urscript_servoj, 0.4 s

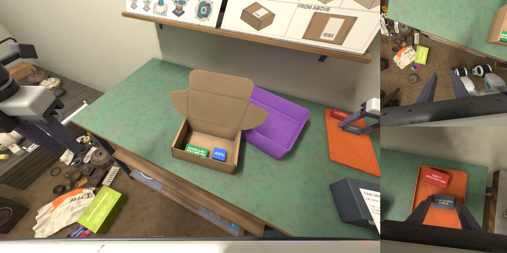R joints 80 63 -102 40 103 -56 1, 529 -684 22, 28 -13 -95, -43 -90 0, 70. L joints 83 73 -64 129 100 -106 57, 330 302 199, 0 0 -100, 0 -100 0, 39. Torso joints 353. Base. Head 0 52. Camera 145 0 515, 62 0 -78, 0 -100 0
servoj([1.4042, 1.1053, -1.7780, 0.6929, 1.7962, -0.9763, 0.0147]) # right
rq_move(117) # right
servoj([1.4432, 1.2790, -1.1195, 2.2587, 1.7538, -1.8450, 1.0016]) # left
rq_move(176) # left
set_torso([0.353])
set_base([0.000, 0.000, 0.0000])
set_head([-0.0014, 0.9019])

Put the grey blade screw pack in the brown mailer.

rq_move(127) # right
set_base([0.000, 0.000, 0.0004])
